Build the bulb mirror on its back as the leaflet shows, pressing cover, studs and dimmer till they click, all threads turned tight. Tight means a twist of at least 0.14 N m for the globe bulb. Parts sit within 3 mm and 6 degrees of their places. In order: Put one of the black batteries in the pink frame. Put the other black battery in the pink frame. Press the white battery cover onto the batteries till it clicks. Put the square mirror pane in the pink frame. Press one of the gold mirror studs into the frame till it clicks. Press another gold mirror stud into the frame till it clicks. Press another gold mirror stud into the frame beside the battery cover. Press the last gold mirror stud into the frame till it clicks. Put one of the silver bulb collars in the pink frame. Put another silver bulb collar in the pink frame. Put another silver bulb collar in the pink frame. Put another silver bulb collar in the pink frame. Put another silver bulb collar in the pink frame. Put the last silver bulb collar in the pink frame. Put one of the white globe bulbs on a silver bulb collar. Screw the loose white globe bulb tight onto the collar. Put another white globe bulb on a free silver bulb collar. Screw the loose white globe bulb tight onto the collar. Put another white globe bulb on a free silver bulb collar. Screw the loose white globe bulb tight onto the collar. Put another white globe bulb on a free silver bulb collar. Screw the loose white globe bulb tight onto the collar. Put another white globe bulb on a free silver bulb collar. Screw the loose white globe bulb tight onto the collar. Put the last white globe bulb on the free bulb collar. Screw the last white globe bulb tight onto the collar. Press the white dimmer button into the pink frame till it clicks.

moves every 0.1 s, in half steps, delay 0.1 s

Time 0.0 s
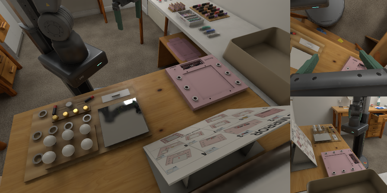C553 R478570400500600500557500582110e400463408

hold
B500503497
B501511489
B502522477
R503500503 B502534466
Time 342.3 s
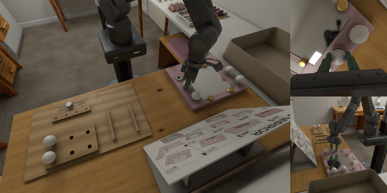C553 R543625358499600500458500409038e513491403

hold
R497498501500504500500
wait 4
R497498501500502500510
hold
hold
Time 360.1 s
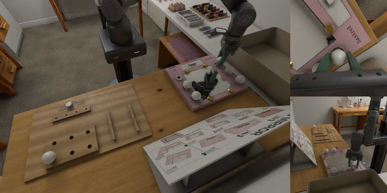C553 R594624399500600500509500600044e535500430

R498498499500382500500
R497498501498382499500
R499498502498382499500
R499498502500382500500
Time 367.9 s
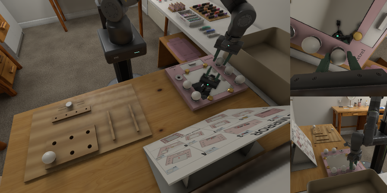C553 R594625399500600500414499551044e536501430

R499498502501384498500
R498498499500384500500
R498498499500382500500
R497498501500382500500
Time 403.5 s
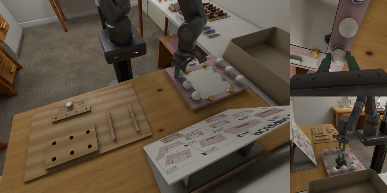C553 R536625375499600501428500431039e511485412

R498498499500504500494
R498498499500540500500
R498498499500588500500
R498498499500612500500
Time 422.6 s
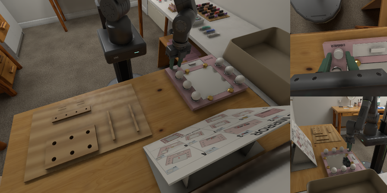C553 R533625391500600500593500538036e510482421

hold
R498500499500500500463
hold
hold
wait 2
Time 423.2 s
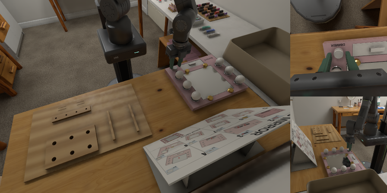C553 R533625391500600500593500538028e510482421

hold
hold
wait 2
R497504501
R497512501
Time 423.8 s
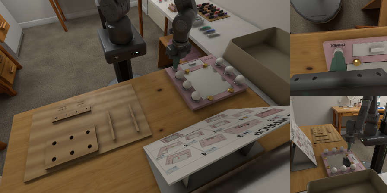C553 R533625391500600500593500538000e510482421

R500514500
R500518500
R500524500
R498530499
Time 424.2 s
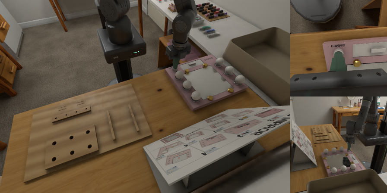C553 R533626391500600500592500538000e511482421

hold
hold
R498514499
R498500499
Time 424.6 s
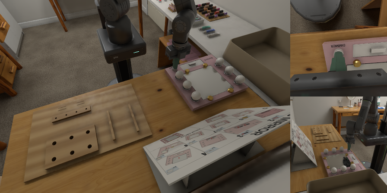C553 R533626391500600500592500538000e511482421

R498486499
R497470501
R497450503
R495436507498500499540
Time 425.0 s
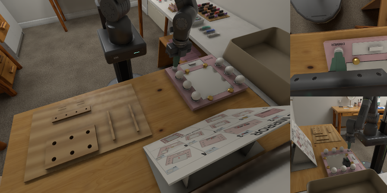C553 R533622391500600500593500538000e508480422

R492428518500500500540
R485424531500500500540
R482434538500500500540
R481448542500500500540
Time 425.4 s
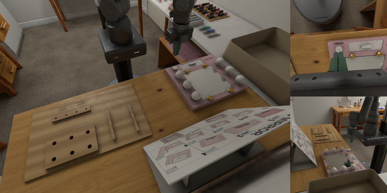C553 R531606396500600499593500538012e494472431

R484464533500500500537
R490476524
R494488513
hold
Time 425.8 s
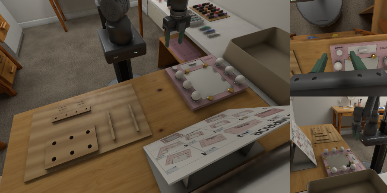C553 R528598403500600499593500538060e484467438

hold
hold
hold
hold
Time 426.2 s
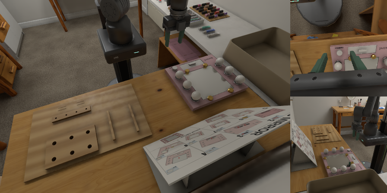C553 R528598403500600499593500538060e483467438

hold
hold
hold
hold
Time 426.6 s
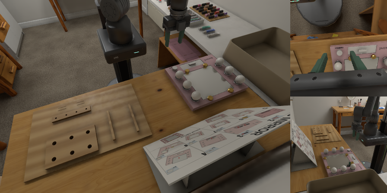C553 R528598403500600500593500538060e483467438

hold
hold
hold
hold
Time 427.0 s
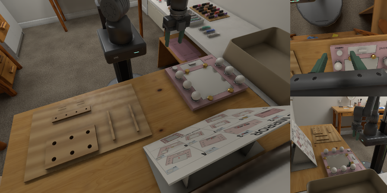C553 R528598403500600500593500538060e483467438

done
